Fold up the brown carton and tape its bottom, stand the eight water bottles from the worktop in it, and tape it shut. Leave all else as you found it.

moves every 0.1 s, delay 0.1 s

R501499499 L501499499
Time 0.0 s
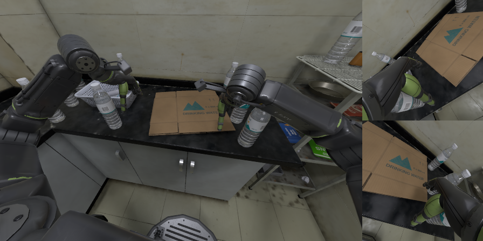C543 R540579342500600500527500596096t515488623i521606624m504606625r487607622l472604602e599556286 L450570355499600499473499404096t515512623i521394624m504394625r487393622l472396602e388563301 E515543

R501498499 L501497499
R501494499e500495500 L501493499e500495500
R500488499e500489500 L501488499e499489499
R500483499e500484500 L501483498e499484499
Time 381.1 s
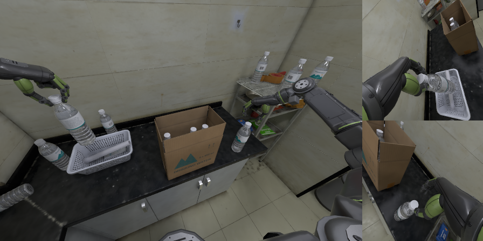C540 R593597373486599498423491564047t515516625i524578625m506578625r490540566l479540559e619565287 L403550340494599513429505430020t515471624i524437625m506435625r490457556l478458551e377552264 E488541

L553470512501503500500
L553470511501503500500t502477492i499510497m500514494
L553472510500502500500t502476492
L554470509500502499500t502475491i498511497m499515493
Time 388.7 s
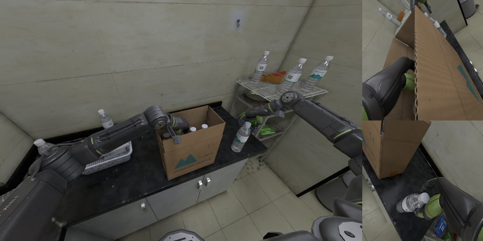C540 R592613371501600499423502564039t515520625i524574625m506574625r490540566l479540559e620567284 L499612353494598518419506442021t515472624i524437625m506435626r490457556l478458551e416578294 E488541

Rt500511500i500489500m500489500 Lt500503500i500497500m500496500
Rt500502499i499501500m500500499 Lt500505500i500495500m500495500
Rt502517494i499496498m500494496r500500498l500500498 L499499498t501513500i500486500m500487499r500503503l500501501
Rt504532486i498488495m499486493r500500497 Lt501510500i500489500m500490499r500502506l501502505
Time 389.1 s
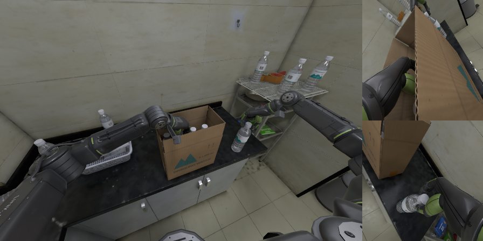C540 R592613371501600499423502564026t515528624i523568625m506570625r490540566l479540559e620567284 L499612353494598518419506442036t515479624i524429625m506427626r490458556l478458551e416578294 E488541

Rt504536483i498481494m499481492r500500497l501500497 Lt500506500m500495500r500501505l500501504
Rt503526489i498486496m499483493r500500497 Lt500501500r500500503l501501506
Rt502524491i498485496m500481493r500500497l501501498 Lr500500502
Rr500500497l500500498 Lr500500502l501501503
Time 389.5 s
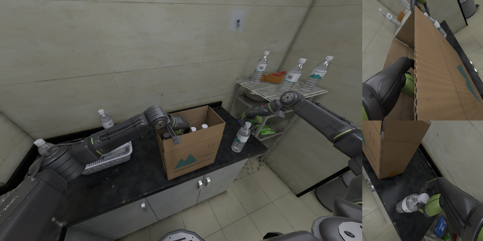C540 R592613371501600499423501564022t516530623i523566624m505569624r490540562l479540556e620567284 L499612353494598518419506442047t515484624i524423625m506422626r490460562l479460558e416578294 E488541

Rm500483494r500500497l500500498 Lr500500502
Rt502528489m500482494l500500498 Lr500500502l500500501
Rt503532486i498484495m500481492r500501497l500501498 Lr500500502
Rt503536483i498482494m499479491l500501498 Lr500500502
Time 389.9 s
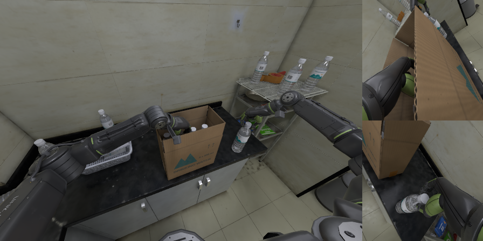C540 R593613371501600499423501564022t516530623i524565625m506568625r490540558l479540553e620567284 L499612353494598518419506442047t515484624i524423625m506422626r490460565l478461559e416578294 E488541

Rt504538481i497482493m499478489l500501498
Rt505541480i497479492m499474489r499501499
Rl500501499 L499499500
L498499500501500500500
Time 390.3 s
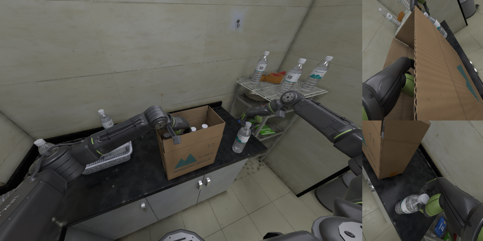C540 R593612371501600499423501564020t514530624i524563624m504567626r490541556l478542551e620567285 L499612353494598518419506442047t515484624i524423625m506422626r490460566l478461559e416578294 E488541

Rt506539481i497483494m501476489r500502499
Rt505534485i497486495m502480490
Rt505529488i498488496m503482491 L500499499
Rt504525491i498490497m502484493
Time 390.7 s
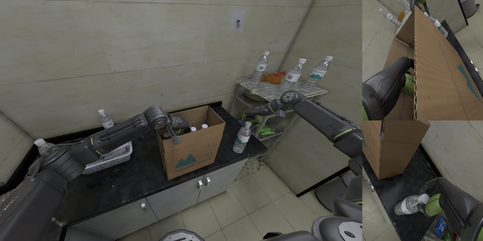C540 R593612371501600499423501564020t514530624i524562624m505567626r490543556l478542551e620567285 L499612353494598519419507442047t515484624i524423625m506422626r490460566l478461559e416578294 E488541

Rt503523492i498492498m501485494
Rt503522493
L499497499
R500503499t503523492 L500495499
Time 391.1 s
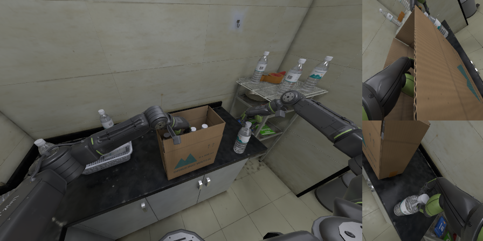C540 R593612371501600499423501564020t514529624i524562625m506567625r490543556l478542551e620567285 L499612353494598519419507442047t515484624i524423625m506422626r490460566l478461559e416578294 E488541

R500501499 L500488499
R500498499499500499500t504525491i498491497m499484493 L501479498
R499490498t504527490i498490497m499483493 L501468497
R497479498t504528489i498489496 L501459496
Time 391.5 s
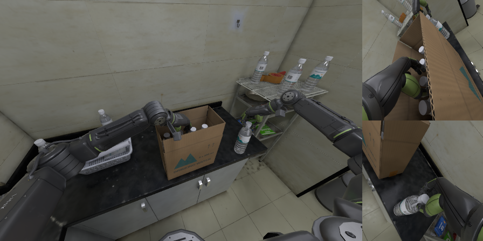C540 R593611371502600498423503564019t515530624i524562625m506567625r490543556l478542551e620566285 L499604353494598519419507442047t515484624i524423625m506422626r490460566l478461559e416574295 E488541

R493465496501499500500t503524491i498491497 L501452496
R487453493501497500500t503525490i498490496 L499448496
R481446491500496500500t503524491 L491452501500497499500
R476443490500496500500i499491497 L482461509500494497500
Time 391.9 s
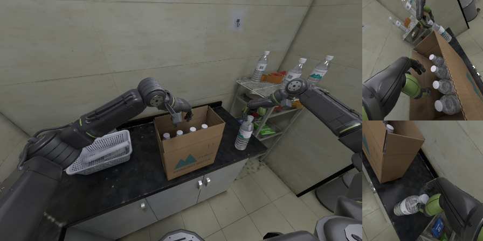C540 R588594369502600499421502561019t515531624i523562625m506567626r490543556l478542551e619563286 L498583353495598519420507441047t515484624i524423625m506422626r490460566l478461559e417563297 E488541

R474442489500496500500t503523492 L470472518501490496500
R474440488500495500500 L458482526502487495500e483491494
R474440488500495500500m500484493e488486518 L450489528501485495500
R475440487500495500500t502522492i498492497e485483521 L446493526501484495500
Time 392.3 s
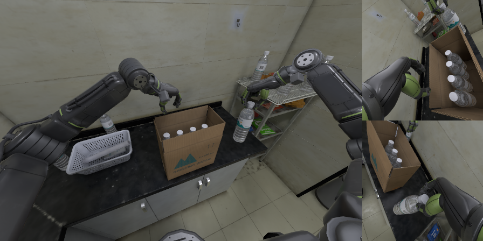C541 R577570364502600499417502556019t516530624i524562625m506566626r490543556l478542551e616558292 L482574363497598520432513428047t515484624i524423625m506422626r490460566l478461559e410559295 E488541

R475439487500495500500m499485493e480479524 L445495523501484495500
R476440487499495499500t501521493i498493498e477476525 L443498521501484496500
R476440488500495499500e475471524 L442499518500484496500
R475442488500495500500t501523492i499492497m500484493e476468518 L442501514500484496500
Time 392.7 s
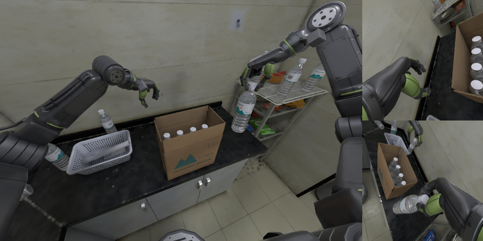C541 R568546360503600499413503550019t516530624i523562625m505566625r490543556l478542551e608548301 L459574373499598520452517414047t515484624i524423625m506422626r490460566l478461559e401560289 E488541

R471445489500493500500e476463513 L440502511500484497500
R466455489500492500500e477463510 L439504507499485498500
R457467491500490500500e476469509 L439505504499485498500
R449481493500487500500e472480513 L439507502499485497500
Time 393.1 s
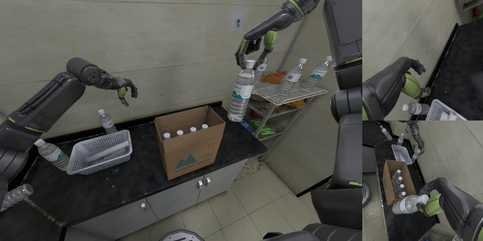C540 R553528356502600499408503539019t515530624i523562624m506566625r490543556l478542551e598533306 L433576377499598518475517405047t515484624i524423625m506422626r490460566l478461559e393561283 E488541

R445491496500486500500e467489517 L440508499498485498500
R444496499500487500500e465492517 L439509496498485498500
R455498501500490500500 L441509493498486498500
R470497500501493500500 L442510489498486498500
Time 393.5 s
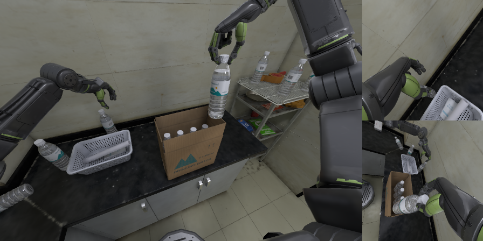C541 R531526356503600499402503521019t515530624i523562624m506566625r490543556l478542551e586529313 L407581376499599515497515401047t515484624i524423625m506422626r490460566l478461559e387562276 E488541

R485497499501496500500 L443510486498485499500
R496497498 L444510483497485499500
L445511481497486499500
L446512479497486499500
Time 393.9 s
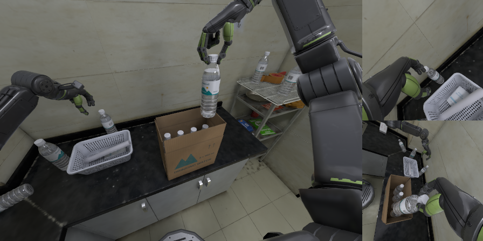C541 R527526357503600500402503517019t515530624i523562624m506566625r490543556l478542551e583528314 L382586370499599511519511402047t515484624i524423625m506422626r490460566l478461559e380564268 E488541

L446513476497486499500
L448513474496487499500
L449513471496487498500e490497484
L451513469496486498500
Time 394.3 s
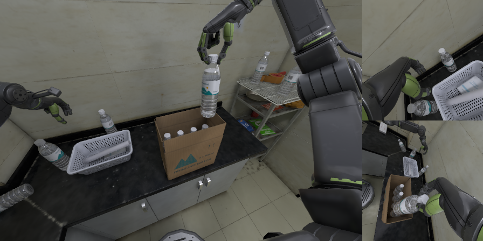C541 R527526357503600500402503517019t515530624i523562624m506566625r490543556l478542551e583528314 L359592359499600505538505408047t515484624i524423625m506422626r490460566l478461559e376564260 E488541

Rt501524491i499493498m500483492 L453512467497486499500
L456511468497488499500
L465509473497490499500
L476506480498493500500
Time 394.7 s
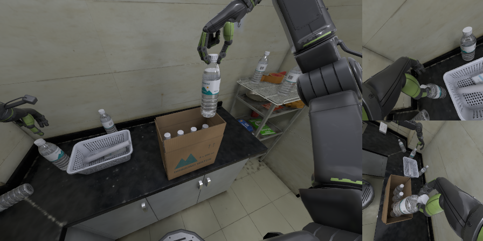C540 R527526357503600500402503517019t515530624i523562624m507566625r490543556l478542551e583528314 L340597346501600500555499416047t515484624i524423625m506422626r490460566l478461559e372564253 E488541

Rt501523492 L488503488498496500500
hold
L501498499
Rt501522492i499494498m499484492
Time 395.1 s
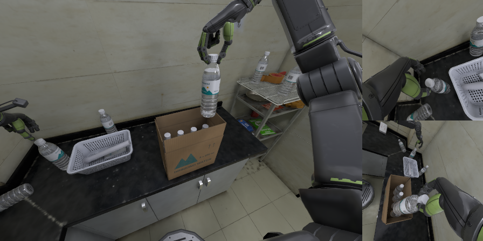C540 R527526357503600500402503517019t514530624i523561624m507566625r490543556l478542551e582528314 L336598343501600498558498418047t515484624i524423625m506422626r490460566l478461559e372564252 E488541

hold
Rt501521493i499495499m499484493
L502498499
R502498498t502522492i499494498 L503498499
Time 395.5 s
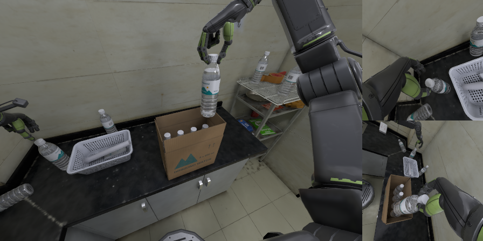C540 R527526357503600500402503517019t514530624i524562625m506567625r490543556l478542551e583528314 L336598343501600498558498418047t515484624i524423625m506422626r490460566l478461559e372564252 E488541

hold
R502498498t501520493i499495498
hold
Rt502521492i499494498
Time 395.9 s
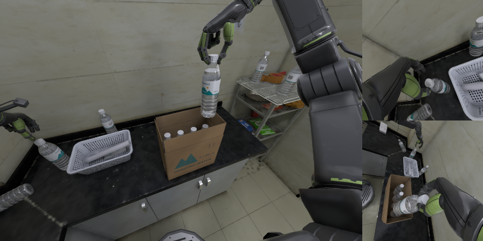C540 R528526357503600500402503517019t515530624i523562624m506566625r490543556l478542551e583529314 L337598343501600498558498418047t515484624i524423625m506422626r490460566l478461559e372564252 E488541

R501499498t502523492m499483492 L502499499t500502500i500497500m500498500
R502505498 L501502498
R502514498i499493498 L500507498t500502500
R503527496 L498513498
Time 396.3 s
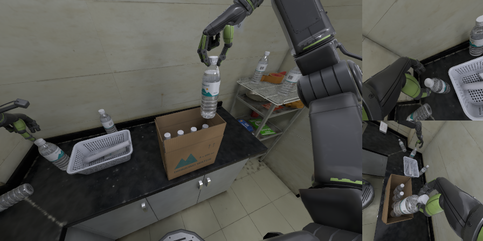C540 R528529357503600500402503517018t515531624i524562624m505566625r490543556l478542551e585531314 L337600343501600498558498418051t515486624i524420625m506420626r490460566l478461559e372564252 E488541

R504537494e521526497 L497517498501500501500
R507541492e525528493 L498519497
R510541491e524527491 L499518497
R513540490e525526488 L500516498
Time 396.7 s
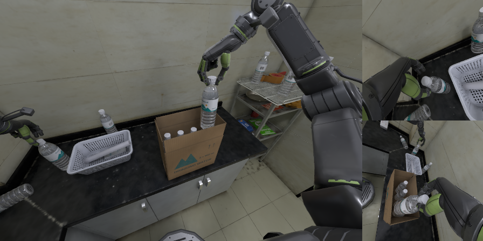C540 R530547354503600500402503517018t515531624i524561625m505566625r490543556l478542551e595543311 L335608342501600499557499418052t515486624i524420625m506420626r490460566l478461559e372567250 E488541

R515539491t501522492i499494498m501483492e522524488 L501513498
R514538492e520521487 L501508499
R511539494e517519487 L501505499e501501503
R506538495500499499500e513515490
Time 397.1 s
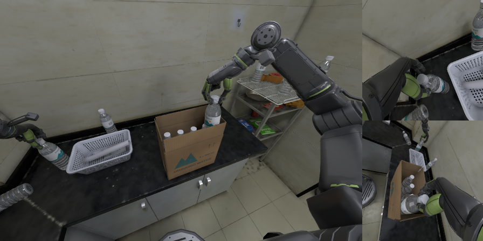C540 R535565351503600500402503517018t515531624i524562625m506567625r490543556l478542551e605552306 L335613342501600499558499418052t515486624i524420625m506420626r490460566l478461559e372569250 E488541

R501540496500500498500t500521492
R498541496501500498500
R498540496501500498500
R499539496
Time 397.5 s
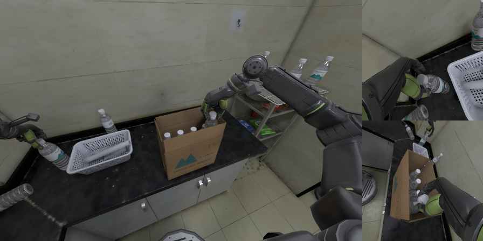C540 R535584350506600501402506517019t514530624i524561624m507567625r490543556l478542551e608559302 L335613342500600499558499418052t515486624i524420625m506420626r490460566l478461559e372568250 E488541

R499538497500500499500t503522492
R500538498
R501536498
R502532499t503523492
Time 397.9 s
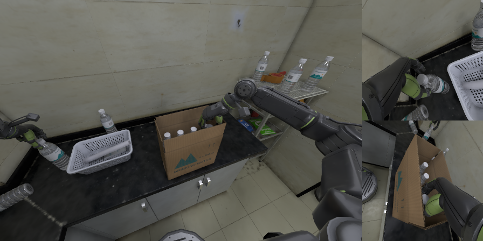C540 R534601349507600501402507517019t514530624i524561624m507566625r490543556l478542551e610565299 L335613342500600499558499418052t515486624i524420625m506420626r490460566l478461559e372568250 E488541

R503526499e501507497
R504519500e501503498
R505512500
R504506499
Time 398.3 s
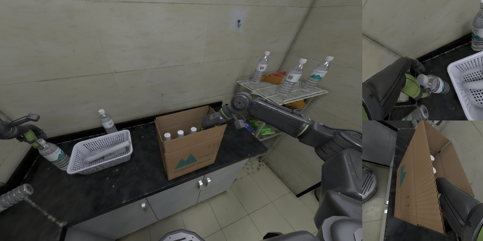C540 R535610350506600502402506517018t515530624i524561624m507566625r490543556l478542551e611568298 L335613342500600499558499418052t515486624i524420625m506420626r490460566l478461559e372569250 E488541

R504507499500500499500
R504507499t503525491i499494498m499482492
Rt503526490m499481491
Rt503527490i498493498
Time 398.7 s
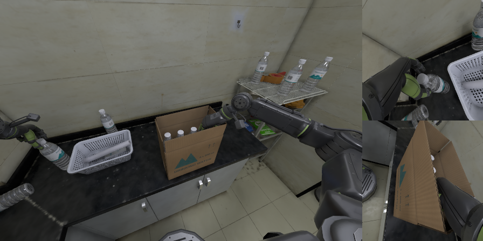C540 R536610351507600502402506517018t515530624i524561624m507566625r490543556l478542551e611568299 L335613343501600499558499418052t515486624i524420625m506420626r490460566l478461559e372569251 E488541

hold
R503507498
R501498500500500500500
hold
hold
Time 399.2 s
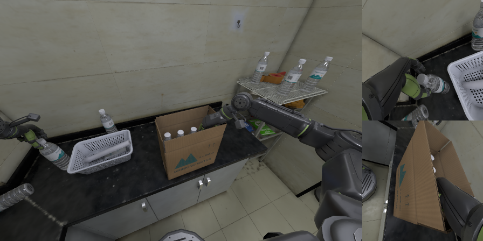C540 R536610351507600502402506517018t515530624i523561625m507567625r490543556l478542551e611568299 L335613343501600499558499418052t515486624i524420625m506420626r490460566l478461559e372569251 E488541

hold
hold
R501497499
hold
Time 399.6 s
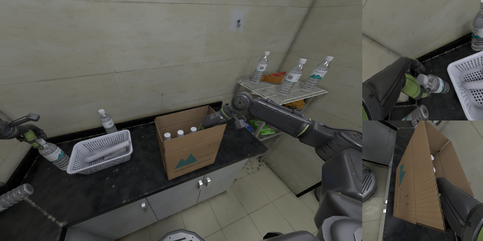C540 R536610351507600502402506517018t515530624i523561625m507567625r490543556l478542551e611568298 L335613343500600499558499418052t515486624i524420625m506420626r490460566l478461559e372569250 E488541

hold
hold
R500499498t502518494i499495498m498487494 Lt500491500i500508500m500509500
Rt500504499i500499500m500497499 Lt500487500i500512500m500512500
R501499499t500498500i500502500m501502500 Lt500488500i500512500m500513500
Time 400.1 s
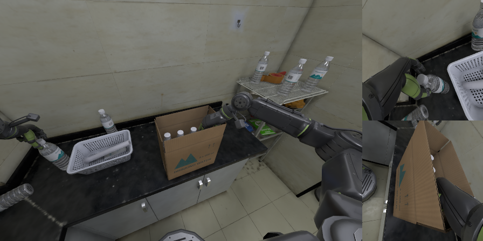C540 R535610351507600502402506517019t514530624i523561625m506567625r490543556l478542551e611568298 L335613342500600499558499418042t515482625i524424625m506425626r490460566l478461559e372569250 E488541

Rt500496500i500504500m501504500 Lt500490500i500510500m500506500
Rt500493500i500508500m500507500r500499501l500500501 Lt500497500i500504500m500505500
Rt501486500i500515500m499512500r500498504l500498504 Lm500503499
Rt501486500i500512501m499507501l500499503 Lt502482494i499507498m500511496r500500498l501500499
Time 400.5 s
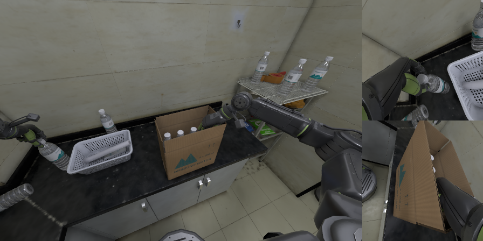C540 R536610351507600502402506517032t515524624i524568625m507573625r490542556l478542551e611568298 L335613342500600499558499418024t515474625i524435625m506434626r490460566l478461559e372569250 E488541

Rt501489499m499502500r500499506l501498505 Lt504465486i498515495m499517492r500500497l501500497
Rt500494500m500499500l500500503 Lt504461481i497517493m499520490r500500497
Rr500499504l500500502 Lt504464483r500500497l501500497
Rt501500500r500499503l500500502 Lt503467486i498515495m500520491r500500497
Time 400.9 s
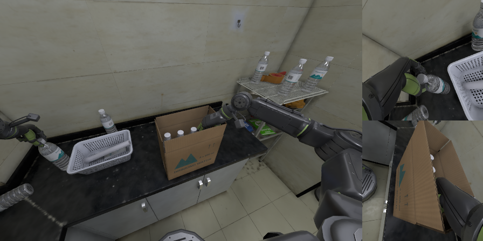C540 R536610351507600502402507517053t515510624i524578626m506578625r490541563l478540557e611568298 L335613343500600499557499418019t516470624i523438624m505434626r490460563l479461557e372569250 E488541

Rt501502500r500500502 Lt501476491i499511497m501517493r500500497l500500498
Rt501504500r500500502 Lt501479493i499510497m501516494r500500497l500500498
Rt501504500r500500501l501500501 Lt500482494i498508498m501513495l500500498
Rt500504500 Lt500485495i498506498m500512496r500499497l500499498
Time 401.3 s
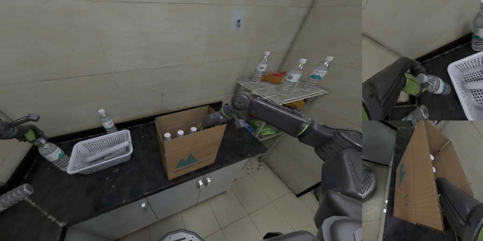C540 R536610351507600502402507517051t515512624i524578626m507578625r490540566l478540558e611568298 L335613342500600499558499418019t516470624i524438625m506434626r490460559l479461554e372569250 E488541

Rt500504500l501499501 Lt500487496i498505498l500499498
Rt500504500 Lm500511496
Lt500485496m500511496r500499499l500499499
Rt500503500 Lt500481494i499507498m500513495
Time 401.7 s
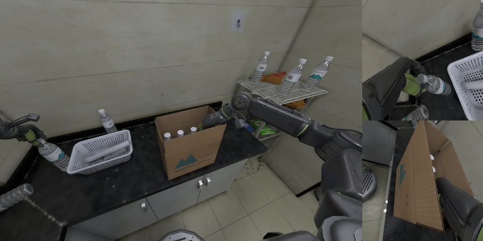C540 R536610351507600502402507517048t515515624i523578626m507578625r490540566l479539559e611568298 L335613342500600499558499418020t515471624i524437625m506435626r490459557l478459552e372569250 E488541

R501500498 Lt501479494i499508498r500498499l500499499
R502501497500500500500 L501498499500500499500t501479493m500514494
R502492497 L501495499
R500480499 L501490499t501481494
